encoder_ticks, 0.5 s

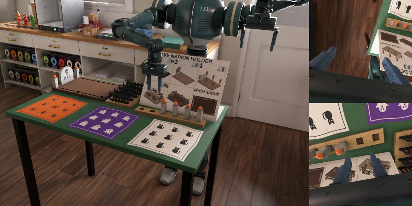R joints 78 21 -91 88 80 -85 65, 472 -53 135, 0 0 -100, 4 -100 0, 44. L joints -15 116 27 110 117 -90 30, 374 371 373, 0 0 -100, 0 -100 0, 110. Torso joints 459. Base. Camera 1601 469 634, -82 -38 -42, -43 90 2
2940,2288,1016,3049,2953,1084,2792,44,1882,3372,2350,3298,3383,1020,2384,110,459,0,0,2048

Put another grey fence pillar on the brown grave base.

2940,2288,1016,3049,2953,1084,2791,44,1882,3372,2350,3298,3383,1020,2384,110,459,2,10,2048
